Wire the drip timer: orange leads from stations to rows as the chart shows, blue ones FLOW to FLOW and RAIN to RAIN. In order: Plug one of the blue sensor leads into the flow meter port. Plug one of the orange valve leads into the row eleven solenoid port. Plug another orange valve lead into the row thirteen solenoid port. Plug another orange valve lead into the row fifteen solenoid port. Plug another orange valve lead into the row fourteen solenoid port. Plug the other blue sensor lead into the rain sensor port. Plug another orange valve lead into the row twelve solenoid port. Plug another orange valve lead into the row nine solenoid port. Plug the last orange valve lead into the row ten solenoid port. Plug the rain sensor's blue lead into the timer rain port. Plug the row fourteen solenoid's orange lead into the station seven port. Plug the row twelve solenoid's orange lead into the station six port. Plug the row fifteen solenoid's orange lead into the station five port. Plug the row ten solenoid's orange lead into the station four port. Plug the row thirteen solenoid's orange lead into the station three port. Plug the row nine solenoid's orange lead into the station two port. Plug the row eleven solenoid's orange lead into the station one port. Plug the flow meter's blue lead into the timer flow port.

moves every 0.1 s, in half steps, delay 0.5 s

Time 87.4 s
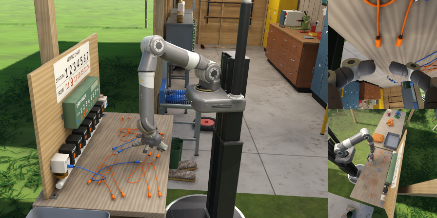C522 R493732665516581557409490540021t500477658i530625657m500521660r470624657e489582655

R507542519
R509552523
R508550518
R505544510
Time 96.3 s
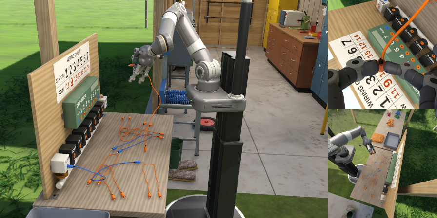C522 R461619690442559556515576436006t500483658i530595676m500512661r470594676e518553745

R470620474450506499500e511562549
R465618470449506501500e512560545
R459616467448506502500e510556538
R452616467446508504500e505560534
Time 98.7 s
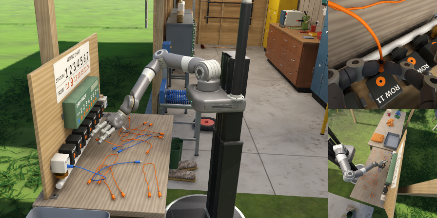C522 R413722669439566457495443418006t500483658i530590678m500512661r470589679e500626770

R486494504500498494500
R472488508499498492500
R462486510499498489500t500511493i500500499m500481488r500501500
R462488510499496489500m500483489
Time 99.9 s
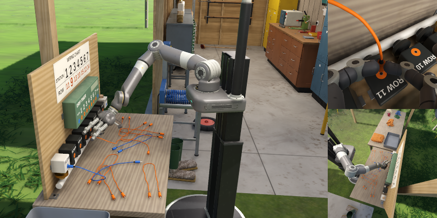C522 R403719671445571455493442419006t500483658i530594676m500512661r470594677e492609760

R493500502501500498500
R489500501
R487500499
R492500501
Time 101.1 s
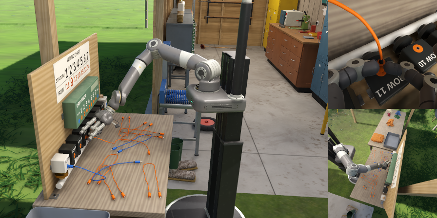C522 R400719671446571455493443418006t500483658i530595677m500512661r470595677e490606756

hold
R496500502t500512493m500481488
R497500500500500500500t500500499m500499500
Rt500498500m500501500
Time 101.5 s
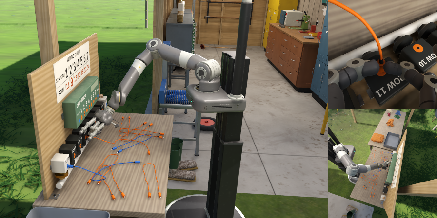C522 R399719671446571455493443418006t500483658i530595677m500512661r470595677e489606756

Rt500497500m500503500
R501502498t500496500m500505500
Rt500496500
R506502500500502503500t500499500i500511494m500504500r500511494
R508502499500502506500t500501500i500519490r500517491e515538529
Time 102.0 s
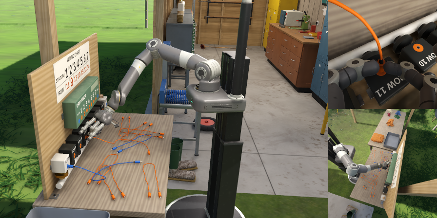C522 R399719671446571455493443418006t500482658i530595677m500512661r470595677e489606756

R513504498501502508500i500523486m500501499r500520488
R513504498501504511500r500516489
R511506494499504510500i500507494r500512490
R504508493500502506500i500505496r500509493
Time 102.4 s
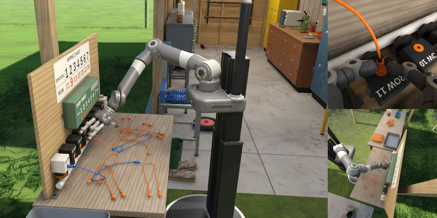C522 R399720671446571455493443418014t500479658i530595676m500516661r470595676e489606756

R501506496i500505496r500506495
hold
R500500500i500505496
R500500500i500504496r500502498
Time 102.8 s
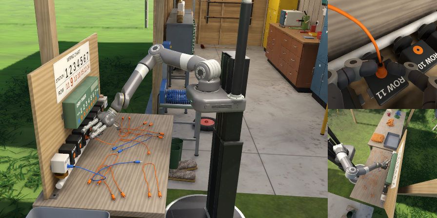C522 R401720670440568457494443418015t500480658i530617664m500518660r470617663e493616763

Rt500504500i500503497m500496500
Rt500505500m500495500
Rt500505500m500495500
Rt500499500m500495500
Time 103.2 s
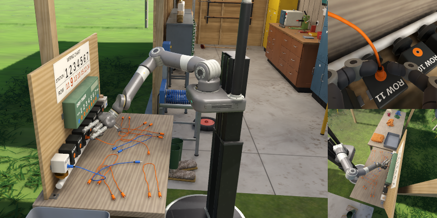C522 R402721669439567457495443418015t500480658i530621660m500518660r470623659e494621764

Rm500495500
Rm500495500
Rt500504498m500494497r500502498
Rt500513493i500499500m500484489r500499501
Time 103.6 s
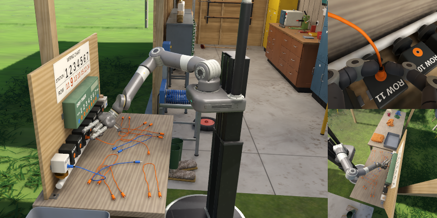C522 R402721670439567457495443418007t500484658i530621660m500513660r470622659e494621764

Rt500518489i500495504m500476482r500494505
Rt500518490i500493506r500492506
Rt500515491i500494505m500477484r500491507
R493496502t500512494i500494504m500482489r500492506
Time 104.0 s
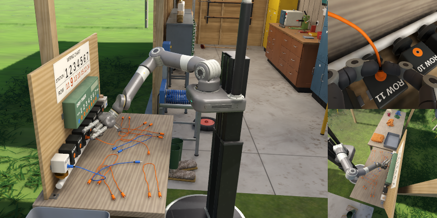C522 R402721669439567457495443418004t500482658i530621660m500509661r470622660e494621764

R486496504t500511495m500484490r500492505
R479494506t500512494m500482489r500496503
R475494507t500514492m500479486r500498501
R471494509500502503500t500516490m500476483r500497502
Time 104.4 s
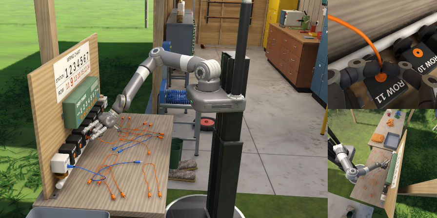C522 R402722669439567457495443418000t500485657i530613666m500509660r470615665e494621764

R472494508t500518489m500473480r500499500
R471494509t500520488m500470478
Rt500521486m500468475
hold
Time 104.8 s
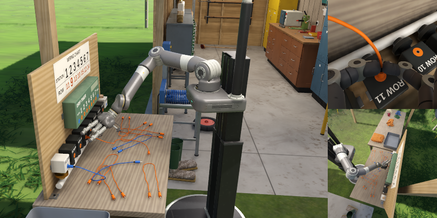C522 R400721669440567457495443418000t500485658i530604673m500509660r470608670e493620763

hold
R486496504t500519488i500505496m500471478r500503498
R494498500t500508495i500510493m500486490r500513491e500508506
R497500500500500500500t500495500i500518487m500505499r500520485e502506501
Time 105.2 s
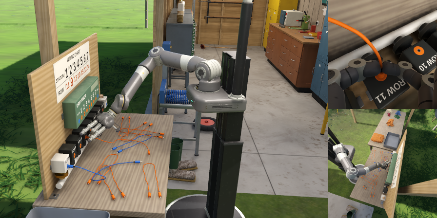C522 R400722669439567457495442418000t500486657i530604673m500509659r470602674e493620763

Rt500491501i500516488m500513501r500518487
Rt500489502m500514501
R498498499m500512502
R506494502t500497501i500505496m500504501r500505496
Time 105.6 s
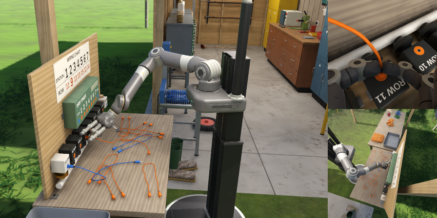C522 R400722669439566458495443418000t500486657i530605672m500509659r470603674e494622764

R509488508m500499500r500505496
R511482512t500501500i500505496r500505496
R512480513i500505495r500505495
R520478507
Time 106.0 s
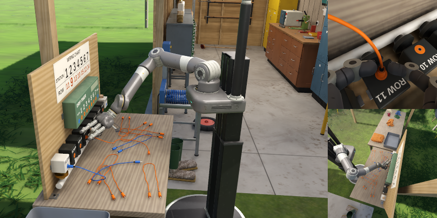C522 R399722670439567458494443418020t500478658i530617664m500521660r470617664e494622764

R531474501i500504496
R548466497i500503497e529482528
R561456497i500503497e536476531
R571452498e539468528
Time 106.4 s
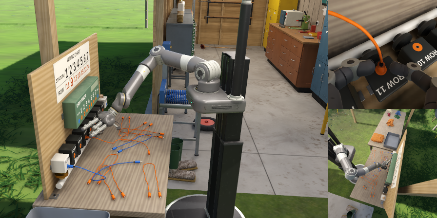C522 R401718672439566457494443418022t500476658i530621660m500522660r470622659e496618766

R572456502500502497500i500503497e542462528
R566474528502512491500i500503497e537456519
R561496558506524484500i500506495e535454515
R555512577507532480500e534458513
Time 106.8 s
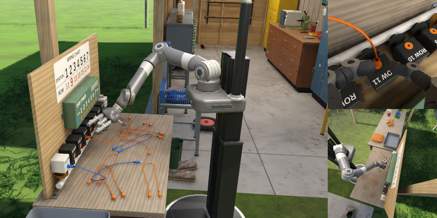C522 R411711672439566457494442418022t500476658i530620661m500522660r470625657e502613771

R549520584507538480500i500507493e528464508
R546524587507540480500i500503497e524472505
R547526589506542481500i500502498e526476509
R546526590504544483500e523480507
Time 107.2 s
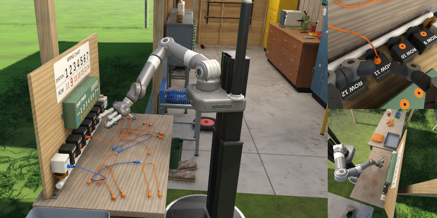C522 R425705676439570462487444418022t500476658i530618663m500522660r470625656e508607775

R546526590506546484500i500504496e519484506
R546526587506548484500e515488505
R546526590506550484500e511490502
R546526590506550487500i500503497e507490498
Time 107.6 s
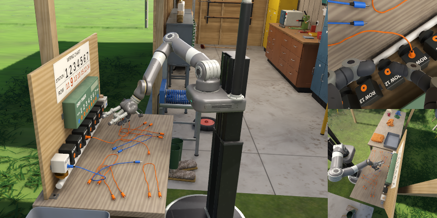C522 R436709695442580482457452424022t500476658i530622660m500521660r470625656e516600778

R545526589508550488500e501492496
R545526589510550488500e495494496
R543526588510552488500i500503497e491494495
R542526586512552489500e485496493
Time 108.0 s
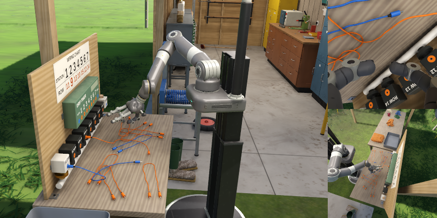C522 R448715717451587507425461446022t500476658i530622660m500521660r470625656e522596781

R541524584512550489500e481496486
R540524582513550488500i500503497e476498488
R539524584515550486500e471502485
R537524582516550485500e468504482
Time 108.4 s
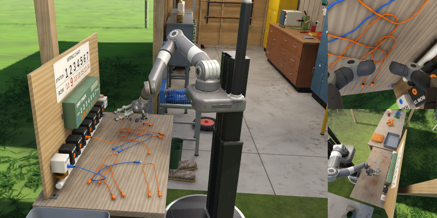C522 R458721737465589528407471477022t500476658i530621660m500521660r470625656e523595781

R537524580517548483500i500503497e465510483
R534522574516544485500e466514484
R529518565515538486500i500503497e469518487
R522514548510530488500i500503497e475518489
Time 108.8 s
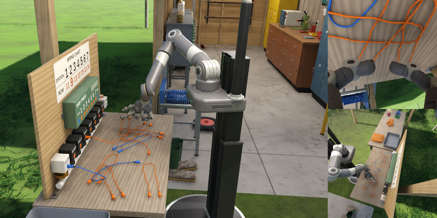C522 R466726753483589543403478506022t500476658i530620662m500521660r470625656e521595779

R514510533508520491500e482514493
R506504518
R502502504501502498500
Ri500506495
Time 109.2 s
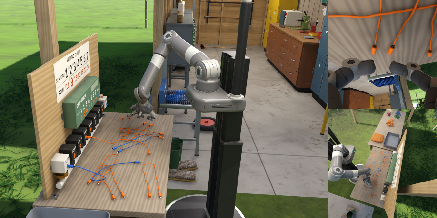C522 R476731771512583555409487540022t500476658i530617663m500521660r470625656e514597776

hold
R499502502
R503512505i500505496
R506524511500502500500i500505496
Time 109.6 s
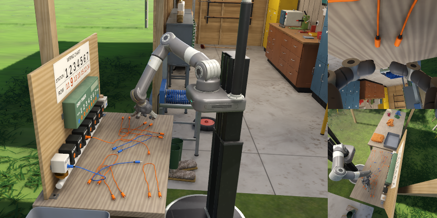C522 R478732776520580556413489547022t500476658i530616665m500521660r470625656e512599775

R510540516500504500500i500505496
R510550519i500504496e501542511
R510550516500502500500e499548510
R506542511i500503497e498540506
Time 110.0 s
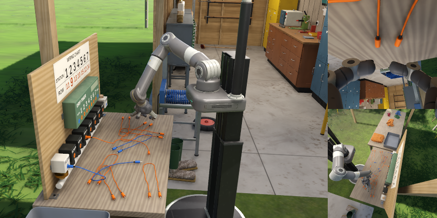C522 R478733776521580556413489547022t500476658i530619662m500521660r470625656e512600776

R502534504e497530503
R500528500e499522502
R501514498i500504496e496516499
R501504498i500504496
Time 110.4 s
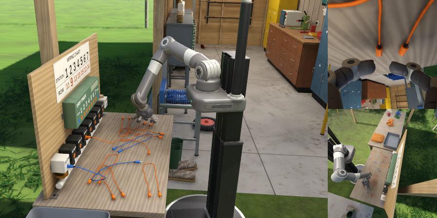C522 R480743780522580555414490550022t500476658i530622660m500521660r470625656e511608777

R500500500
Ri500503497
Rt500504500m500496500
Rt500505500m500495500
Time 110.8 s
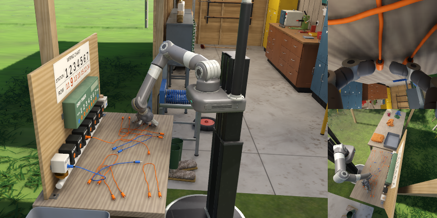C522 R481749781522580555414490550022t500476658i530622659m500521660r470625656e511613778

Ri500503497m500495500
Rt500504500m500495500
Rt500503500m500495500
Rt500503500m500495500
Rt500504500m500495500
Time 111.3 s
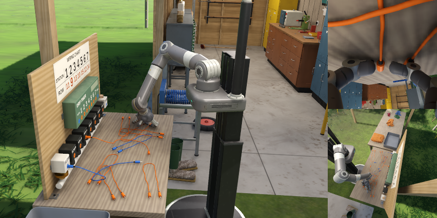C522 R481749780522580555414490549020t500477658i530622660m500521660r470625656e511613778

Rt500502498i500503497m500495497r500499501
Ri500502499r500497503
Rt500504497i500500499m500493496r500496504
R500498500i500499501m500492497r500494505
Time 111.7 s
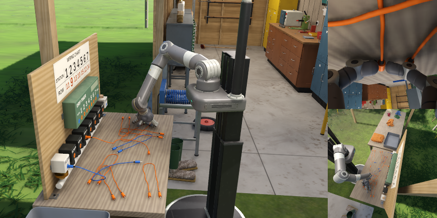C522 R481749780522580555414489549008t500482658i530621660m500514660r470625656e511613778

R500484500t500506498i500494505m500492496r500493506
R497464497t500506497i500492506m500491495r500493505
R488442492498494493500i500495504m500490495r500493505e499458492
R476426485496486486500t500507496i500495503m500489494r500494504e496450486
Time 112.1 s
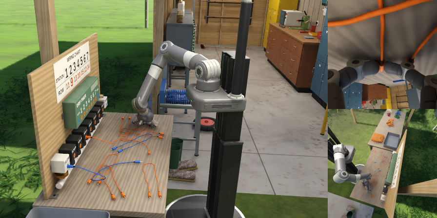C522 R481749780522580555414489549007t500483658i530621660m500513660r470624657e511613778

R460412473496476478500i500495504r500493504e482444471
R446406461496468470500t500508496i500495503m500488493e469444460
R443400456498464466500m500487493r500497502e463448452
R446398456499464465500t500509495i500499500m500486492e464448447
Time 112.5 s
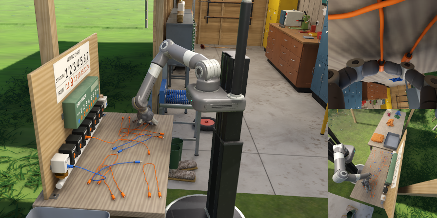C522 R480744780522580555413490549006t500483658i530615665m500512661r470615665e511607777

R450398457502462464500i500499500r500501500e466452447
R454396458505462464500t500510494i500501500m500485491r500502499e469450444
R456394459506462466500m500484491e473450442
R455394461508462467500t500511494m500483490e479450442
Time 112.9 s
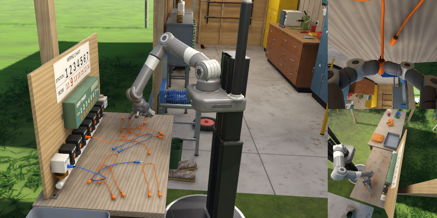C522 R472727775524578557406504534006t500483658i530611668m500512661r470608669e508598772

R458394466512462468500t500512493e483452443
R459392467513462469500i500501499m500482489e488452444
R462392467515462471500t500513492r500499500e493452447
R465392467516462472500i500500499m500481488r500499501e501452450
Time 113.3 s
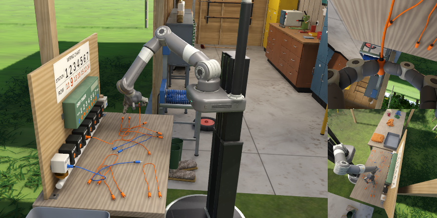C522 R460701765526570566405532502006t500483659i530610668m500512660r470609669e501583758

R470392471519462472500t500514491i500498501r500499501e508454454
R472392471519460472500i500497502m500480487r500498501e514452459
R475392471519460475500e522452466
R478392473522462477500t500515490i500497502m500479486r500498501e529454472
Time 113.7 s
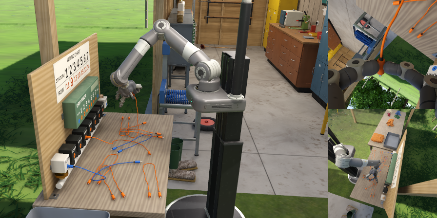C522 R451677757519559578418554479006t500483659i530610668m500512660r470609669e499572747

R483392474524462478500e535458480
R484392473523462480500t500516489i500497501m500477485r500499501e543456487
R488386471519472484500e547454485
R494382471514482491500t500517489i500498501m500476484r500498501e551454481
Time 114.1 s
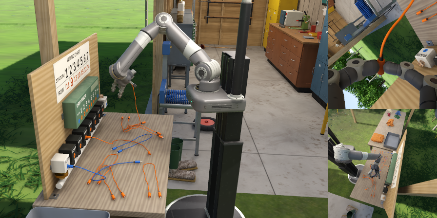C522 R444653751505546589440572466005t500483659i530609669m500512660r470607670e503561739

R496380468e552452474
R502380464t500518488i500499501m500475483r500498501e550454464
R508386454e546456453
R514398438t500519487i500498501m500474482r500498501e538460443
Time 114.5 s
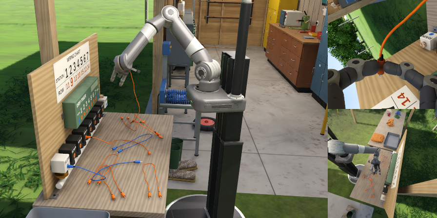C522 R440629745484532593463586464005t500483659i530605671m500512660r470606671e513551736

R519426414
R525458395t500520486i500498501m500473481r500498501
R525488395e496488428
R523510406t500521484i500497502m500472480r500497502e484498442
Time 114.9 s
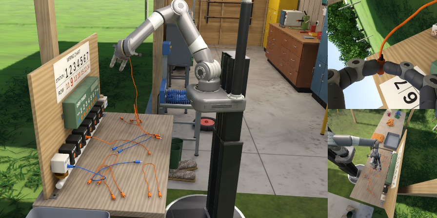C522 R439602737480529593468588465005t500483659i530604672m500511660r470604672e524541729

R519524424500500500500i500497502r500497502e481502446
R514528438m500471479r500497501
R515530446i500497501m500472480r500497501e487502454
R511528457t500518486i500496502m500476484r500495502e497500452
